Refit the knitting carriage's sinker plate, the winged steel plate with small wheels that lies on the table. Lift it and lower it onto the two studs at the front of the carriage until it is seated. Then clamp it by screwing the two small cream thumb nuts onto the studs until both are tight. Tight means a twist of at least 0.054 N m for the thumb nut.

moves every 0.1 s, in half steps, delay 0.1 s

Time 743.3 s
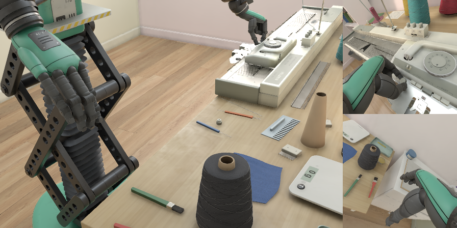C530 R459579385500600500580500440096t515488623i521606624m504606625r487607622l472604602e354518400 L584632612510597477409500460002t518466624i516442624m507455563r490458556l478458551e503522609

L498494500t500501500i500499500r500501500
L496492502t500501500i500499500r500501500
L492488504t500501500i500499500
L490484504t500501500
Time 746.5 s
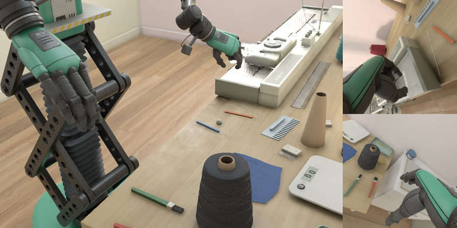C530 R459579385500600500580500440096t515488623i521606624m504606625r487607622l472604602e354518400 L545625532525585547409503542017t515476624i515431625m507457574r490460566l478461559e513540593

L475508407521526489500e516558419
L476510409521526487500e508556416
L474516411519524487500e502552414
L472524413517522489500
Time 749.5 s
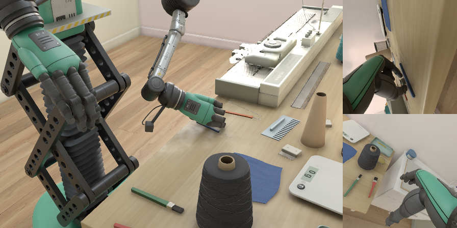C530 R459579385500600500580500440096t515488623i521606624m504606625r487607622l472604602e354518400 L531648485560557555432500574010t515471624i516435625m506457574r490460566l479461559e506572544

Lt500496499i500504499m500500499r500500499l500500499
Lt500495499i500505499m500500497r500500497l501499498
hold
Lt500497499i500503499m500500497r500500497l501500498
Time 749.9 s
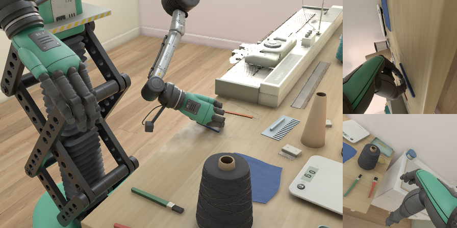C530 R459579385500600500580500440096t515488623i521606624m504606625r487607622l472604602e354518400 L531648485560557555432500574004t515467624i516439624m506456571r490460563l479460557e506572544

Lt500496499m500500497r500500497l500500498
Li500503499m500500497l500500498
Lm500500497r500499498l500499498
hold
Li501504499m500499498r500499499l500499499
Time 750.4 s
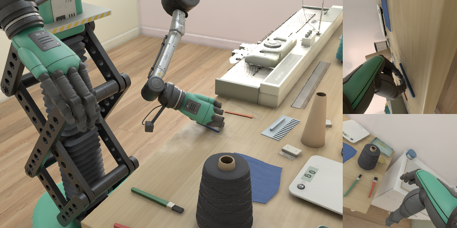C530 R459579385500600500580500440096t515488623i521606624m504606625r487607622l472604602e354518400 L531648485560557555432500574004t515466623i516439624m506456567r490460560l479460554e506572544

L500498500r500499499l500499499
L500494502
L500490502498500502500t501496499r499499499l500500499
L502488502492500508500
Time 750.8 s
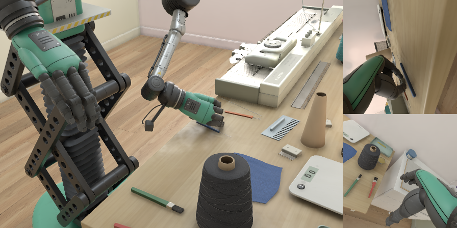C530 R459579385500600500580500440096t515488623i521606624m504606625r487607622l472604602e354518400 L531647485560558555432500574004t515466623i516439624m506455565r490458558l478459553e507571545

L502488502485500517500i500504499m500500499r500499499
L504490504479500523500
L504492506475500527500
L504492506473500529500
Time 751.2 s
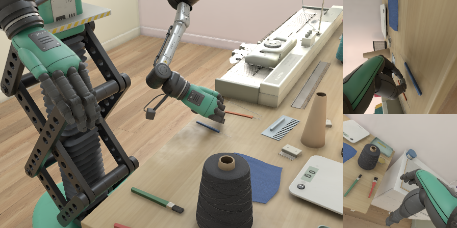C530 R459579385500600500580500440096t515488623i521606624m504606625r487607622l472604602e354518400 L532646485551572547432500574004t516466623i516440624m506455564r490458558l478459552e510569551

L506492506473500529500e523470551
L506494506473500529500
L506496506473500529500
L506498506473500529500
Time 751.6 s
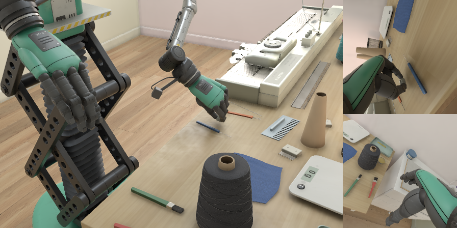C530 R459579385500600500580500440096t515488623i521606624m504606625r487607622l472604602e354518400 L532645486533589531432500574004t516466623i516440624m506455564r490457558l478459552e514563562

L506498506473500527500
L506498506473500527500
L506498508473498529500
L506498508473498529500
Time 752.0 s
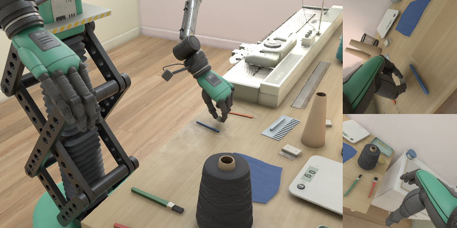C530 R459579385500600500580500440096t515488623i521606624m504606625r487607622l472604602e354518400 L533645486514598512432500574004t516466623i516440624m506455564r490457558l478459552e515557573

L506500506473500529500
L506502506473502529500
L506502506473500529500
L506502506473500527500
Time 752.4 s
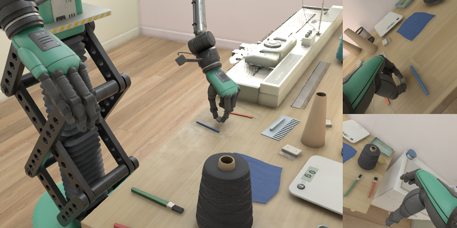C530 R459579385500600500580500440096t515488623i521606624m504606625r487607622l472604602e354518400 L533645487491599492432500574004t516466623i516440624m506455564r490457558l478459552e515553580

L506504506473500527500
L506504506473500529500
L504504504475500527500t500496499
L506504504477500525500
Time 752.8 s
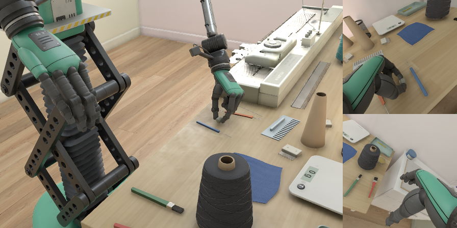C530 R459579385500600500580500440096t515488623i521606624m504606625r487607622l472604602e354518400 L533646487471592473432500573004t516466623i516440624m506455564r490457558l478459552e516549582

L504504504481500521500
L506502504487500515500
L500504502493500510500
L500502500496500504500
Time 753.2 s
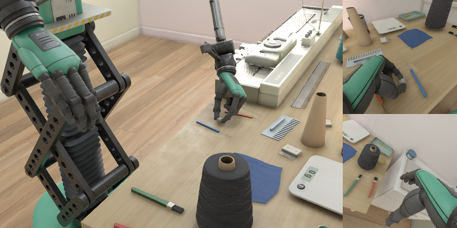C530 R459579385500600500580500440096t515488623i521606624m504606625r487607622l472604602e354518400 L534646488459583462432500573004t515466623i516440624m506455564r490457558l478459552e522544576

hold
hold
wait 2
L500504500
hold
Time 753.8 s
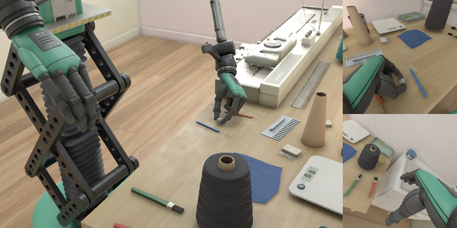C530 R459579385500600500580500440096t515488623i521606624m504606625r487607622l472604602e354518400 L534646487458582461432500573004t515466623i516440624m506455564r490457558l478459552e522544575

L498504500t500497499i500503499
Lt500499500i500501500
Lt500501500i500499500
hold
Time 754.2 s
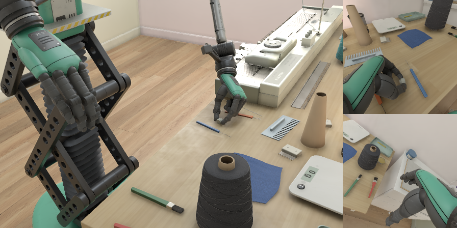C530 R459579385500600500580500440096t515488623i521606624m504606625r487607622l472604602e354518400 L534647487458582461432500573004t515466623i516439625m506455564r490457558l478459552e522544575

hold
hold
hold
L500500500t500504500i500497500
L500496500
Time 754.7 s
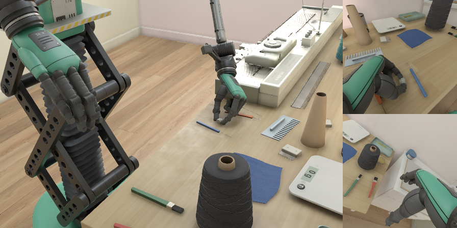C530 R459579385500600500580500440096t515488623i521606624m504606625r487607622l472604602e354518400 L534647487458582461432500573006t516467623i516438625m506455564r490457558l478459552e522544575

L498496498506500494500t500505500i500497500
L498494496511500487500i500499500m500500502r500500502l500500502
L494494494517500481500t500502501i500499501m500499504r500502503l501502503
L492492494523500475500i499499501m500500505r500501503l501502503e464536536
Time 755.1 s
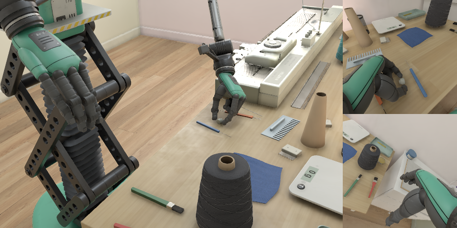C530 R459579385500600500580500440096t515488623i521606624m504606625r487607622l472604602e354518400 L534647487463587466432500573012t516472623i516435625m506455565r490458559l478459553e521545577

L494494496527500471500m500501506l501501503e469534524
L498494494527500471500t500501500i500499500m500502504r500500502l500501503
L498496492527500471500m500501504l500500502
L496496492525500471500r500500502l500500502
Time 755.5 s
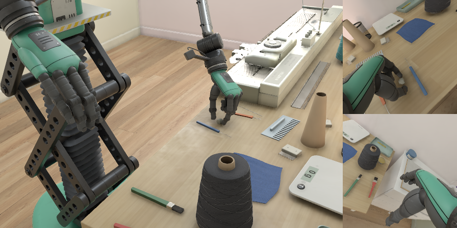C530 R459579385500600500580500440096t515488623i521606624m504606625r487607622l472604602e354518400 L533646487483597485432500574014t515473624i515433626m507457572r490459562l479461557e515552582

L494498494525500471500r500500502
L494500494527500471500l500500502
L496498494527500471500m500500501r500500502
L494500494527500473500
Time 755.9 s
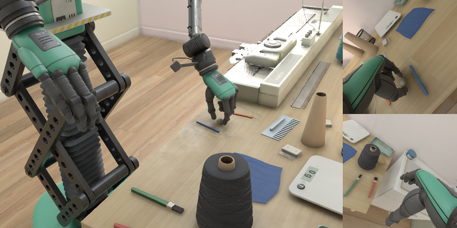C530 R459579385500600500580500440096t515488623i521606624m504606625r487607622l472604602e354518400 L533646486505600504432500573014t515474624i515432626m507457574r490459564l478461559e513557579

L494502494527500473500r500501501
L494502496527500471500r500501501
L494502496527500471500
L494504494527500471500
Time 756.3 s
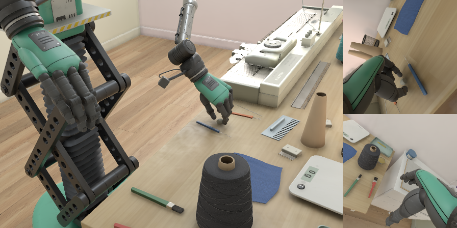C530 R459579385500600500580500440096t515488623i521606624m504606625r487607622l472604602e354518400 L532646486528593525432500573014t515474624i515432626m507457574r490460566l478461560e511564569

L494504494527500471500
L494504494527500471500
L494504496527500471500e487520447
L494506496527500473500
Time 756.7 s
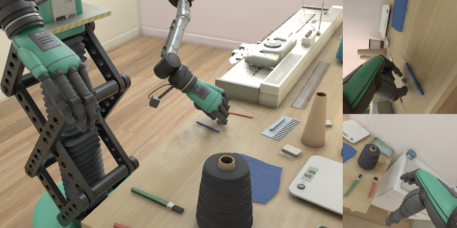C530 R459579385500600500580500440096t515488623i521606624m504606625r487607622l472604602e354518400 L532646485545580541432501573014t515474624i515432626m507457574r490460566l478461560e509569561

L498506496525500475500
L496508498523500477500
L496508498517500481500
L498506498511500487500
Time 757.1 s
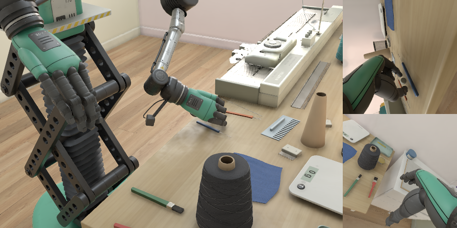C530 R459579385500600500580500440096t515488623i521606624m504606625r487607622l472604602e354518400 L531647485558562553432500573014t515474624i515432626m507457574r490460566l478461560e505573550

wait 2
L500500500500500500500
hold
Lt500498500i500503500
L500502502i500503499
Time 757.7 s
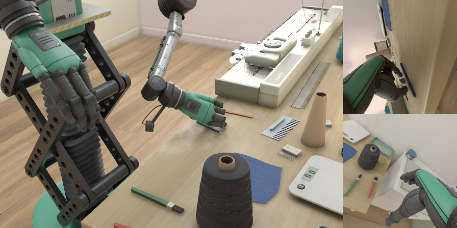C530 R459579385500600500580500440096t515488623i521606624m504606625r487607622l472604602e354518400 L531648485560557556432500573014t515474624i515432626m507457574r490460566l478461560e503574547

Lt500495499i500506498m500500498r500500498l501499498
L502502502t500497500i500504500m499500500r499500500l501500500
Lt500497501i500502501r500500501
Lt500498501i500501501r500500501l500500501
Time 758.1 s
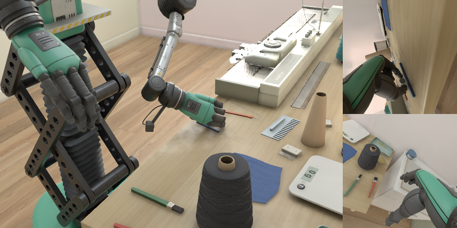C530 R459579385500600500580500440096t515488623i521606624m504606625r487607622l472604602e354518400 L532648485560557556432500573008t515470624i516438624m506457573r490460565l479461559e503574547

Lt500496500i500504500
Lt500494500i500505500
Lt500498500i500502500
Lt501495498i501505498m500500499r500500499l500500499
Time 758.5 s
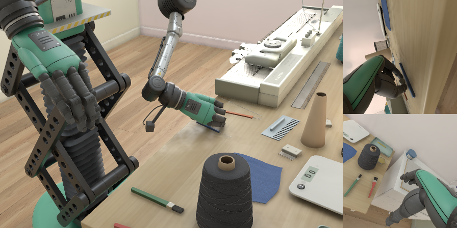C530 R459579385500600500580500440096t515488623i521606624m504606625r487607622l472604602e354518400 L532648485560557556432500573005t515468625i515439626m506457574r490460566l479461560e503574547

Lt501492497i501507497m501500497r500500497l500500497
Lt501495498i501505498
Li500504499m500500497r500500497l501500497
Lm500500497r500499498
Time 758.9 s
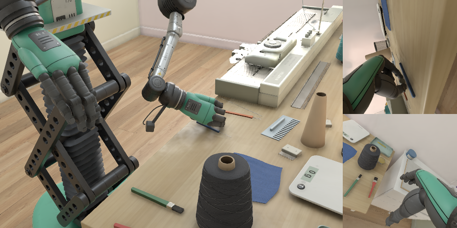C530 R459579385500600500580500440096t515488623i521606624m504606625r487607622l472604602e354518400 L532648485560557556432500573004t515467624i516440625m507457572r490460564l479461557e503574547

Lr500499498l500499498
Lt500496499m500500498
hold
L500498500
L500496500
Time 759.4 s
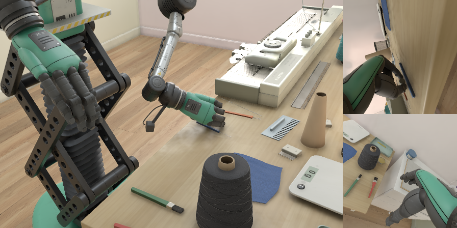C530 R459579385500600500580500440096t515488623i521606624m504606625r487607622l472604602e354518400 L532648485560557556432500573004t515467624i515440625m506456568r490459561l478460555e503574547

L500494500
L500492502494500506500
L502490502489500513500
L502490502483500519500
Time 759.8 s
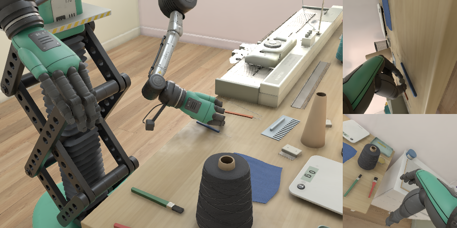C530 R459579385500600500580500440096t515488623i521606624m504606625r487607622l472604602e354518400 L532647485558561554432500573004t515467624i515440626m506456568r490459561l478460555e505573550

L504490504477500525500
L504490506473500529500e525474551
L504492504473500529500e523472551
L504494504473500527500e518474549
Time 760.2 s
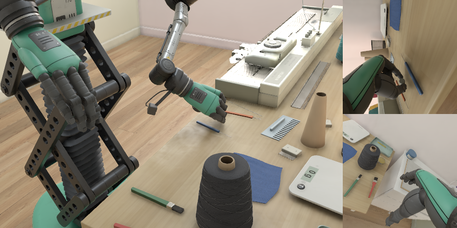C530 R459579385500600500580500440096t515488623i521606624m504606625r487607622l472604602e354518400 L532645486545579542432500573004t515467624i515440626m506456568r490459561l478460555e510568560

L504496506473500529500
L506496504473500529500
L506496504473500529500
L504498506473500527500
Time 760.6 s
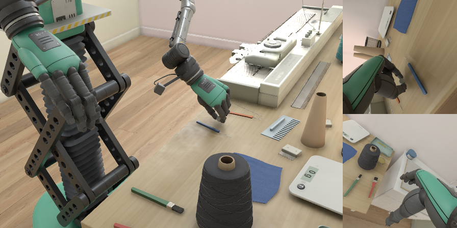C530 R459579385500600500580500440096t515488623i521606624m504606625r487607622l472604602e354518400 L532645486529592526432500574004t515467624i515440626m506456568r490459561l478460555e512564568

L504498506473500527500
L506498506473500529500
L506498506473500529500
L506500506473500529500
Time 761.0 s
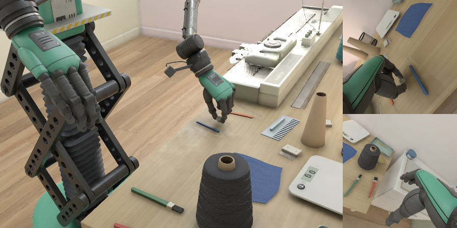C530 R459579385500600500580500440096t515488623i521606624m504606625r487607622l472604602e354518400 L532645486508599507432500574004t515467624i515440626m506456568r490459561l478460555e513559577

L506502508473500529500
L506500506473500529500
L506500506473500529500
L504502504473500529500
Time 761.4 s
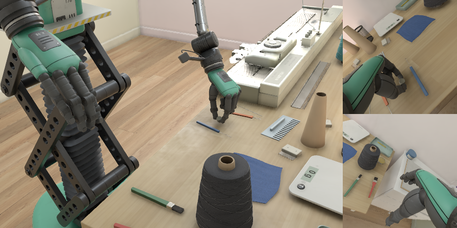C530 R459579385500600500580500440096t515488623i521606624m504606625r487607622l472604602e354518400 L533645487486598487432500574004t515467624i515440626m506456568r490459561l478460555e513554582

L504504504475500527500
L504504502475500525500
L506502504477500523500
L506500504483498517500e534464464
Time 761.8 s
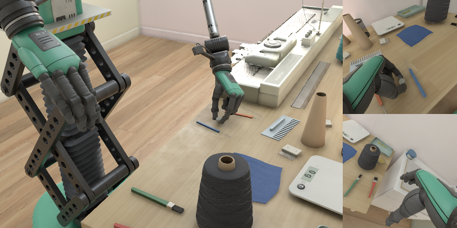C530 R459579385500600500580500440096t515488623i521606624m504606625r487607622l472604602e354518400 L533646487466589469433500574004t515467624i515440626m506456568r490459561l478460555e518548581

L504500506491498512500e515484479
L496502504496500508500
hold
L498502500
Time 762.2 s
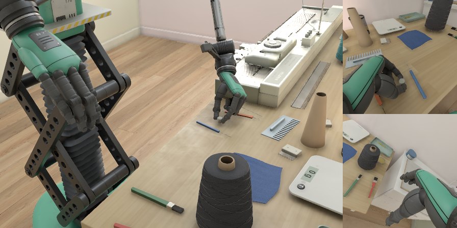C530 R459579385500600500580500440096t515488623i521606624m504606625r487607622l472604602e354518400 L533645487458582461432500573004t515467624i515440626m506456568r490459561l478460555e523543575

hold
hold
L500502500
L500506500
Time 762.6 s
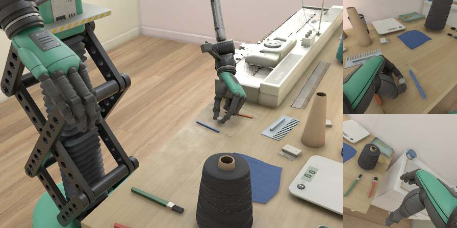C530 R459579385500600500580500440096t515488623i521606624m504606625r487607622l472604602e354518400 L533646487458582461432500573004t515467624i515440626m506456568r490459561l478460555e523543575

L498508500
L498506500
L500504500
L502504500t500497500i501504499
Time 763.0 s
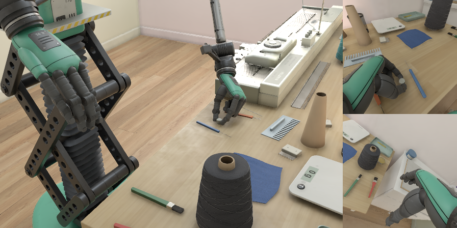C530 R459579385500600500580500440096t515488623i521606624m504606625r487607622l472604602e354518400 L533647487458582461432500573004t515467624i515440625m506456568r490459561l478460555e522544574

L500504500t499499500i500501500
Lt499500500i500499500
Lt499501500i499499500
Lt499502500i499498500
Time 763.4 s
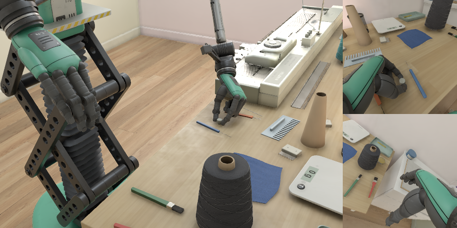C530 R459579385500600500580500440096t515488623i521606624m504606625r487607622l472604602e354518400 L533647487458582461432500573005t516468624i516439626m506456568r490459561l478460555e523544574

Lt499503500i499497500
Lt499503500
Lt499504500i500497500
Li500496500
hold
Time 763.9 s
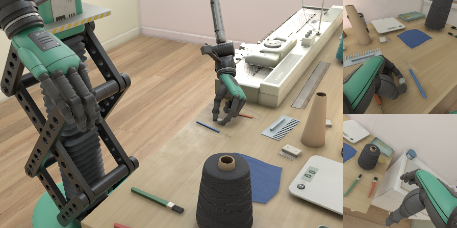C530 R459579385500600500580500440096t515488623i521606624m504606625r487607622l472604602e354518400 L533647487458582461432500573007t516469624i515438625m506456568r490459561l478460555e522544574

Lt498504500
Li499498501
Lt499501500i499499500m500500506r500501505l500501505
Lt500495500i500504499m500500504r500500503l500501503
L498500500508500492500t500494499i500505498m500499499r500499499l501500500
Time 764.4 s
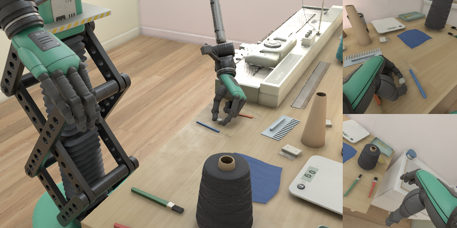C530 R459579385500600500580500440096t515488623i521606624m504606625r487607622l472604602e354518400 L533647487458582461432500573010t515471624i515436625m507457570r490460562l478460556e522544574

L496498496515500483500t500494499i501505499m500500497r500500497
L494496496519502479500t499500500i500499500m500500497r500500497l501499498
L496496498521502477500t499503501i499496501l500500499e460540536
L500496500521500477500m500500501r499500501l500500501
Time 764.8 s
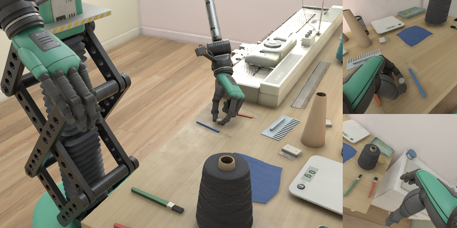C530 R459579385500600500580500440096t515488623i521606624m504606625r487607622l472604602e354518400 L533647486466589469432500574005t516467623i516438624m507456569r491459561l479460556e517549580

L502496498519498479500m500500503r500500502
L502498496513498485500r500500503l500501502
Lt500502500m500500502l500500502
L500500500500500498500m499500502r500500502l500500502
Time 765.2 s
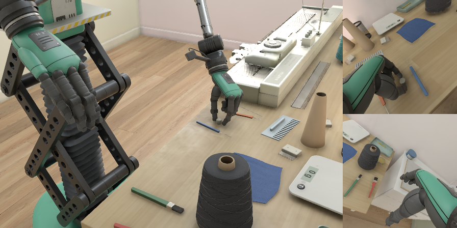C530 R459579385500600500580500440096t515488623i521606624m504606625r487607622l472604602e354518400 L533647487480596482432499573010t515470624i515435625m507457571r490459563l479460557e513554583

Lt500499500m499500503r500500502l500500502
Lt500497500i500502500
Lt500493499i501506499m500500499r500500499l500500499
Lm500500497r500500497l501500497
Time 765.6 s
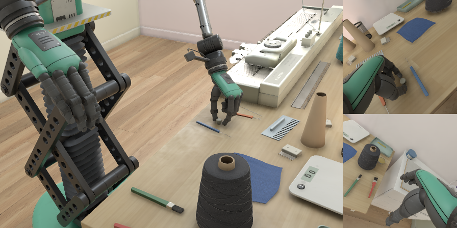C530 R459579385500600500580500440096t515488623i521606624m504606625r487607622l472604602e354518400 L533647487481597482432500573009t515470624i515435625m506457574r490459565l478461559e512555583

Lt501494499i501506499m500500497
Lt500496499i500504499m500500497r500500497l501500498
Lm500500497r500500497l500500498
Lt500496499i500504499m500500497l500500498
